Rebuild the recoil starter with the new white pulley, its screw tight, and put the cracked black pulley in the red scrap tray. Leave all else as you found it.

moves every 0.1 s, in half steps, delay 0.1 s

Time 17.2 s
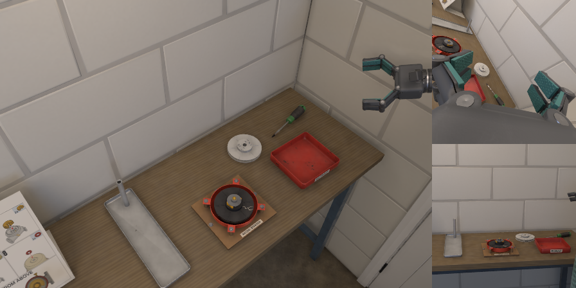C549 R603670452407528525513462591112e681577349

hold
B504500503
B515500510
R496502502 B530500519
B542501527
R488506503 B552502533
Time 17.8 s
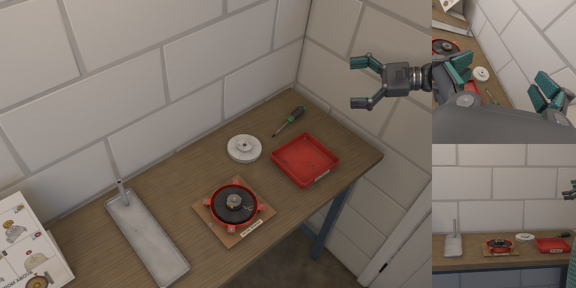C549 R591669454406527521510462592112e674577352

R495500498 B557502536
B559502536
B556502535
B549501530
B538501523
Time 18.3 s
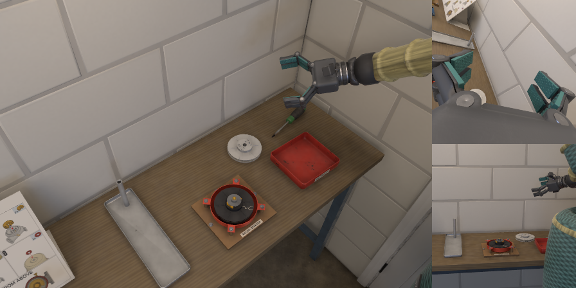C549 R543670454404528508497462592112e641577364

B525500516
R508494499
R508496499
hold
hold
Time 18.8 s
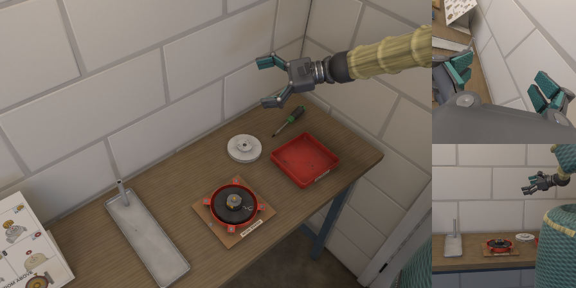C549 R532669453404527505494462592112e628577368

hold
hold
hold
hold
R497492499e500492500
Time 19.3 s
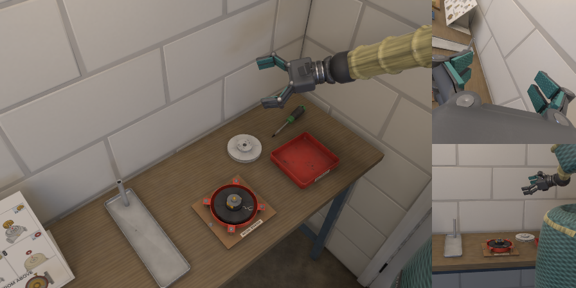C549 R531669453404528505494462592112e628577368

R497478499e500476500
R502460499e500462500
R502450499e504456498
R500448500e505456498
R500452500e504458498
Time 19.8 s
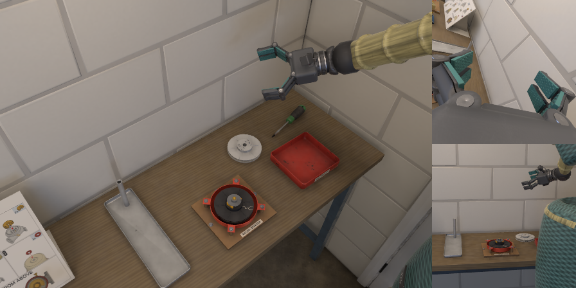C549 R531660453404528505494462592112e629570368

R500458500e500458500
R499460498e500458500
R499460498e500458500
R500458500e500458500
R502460499e498458501
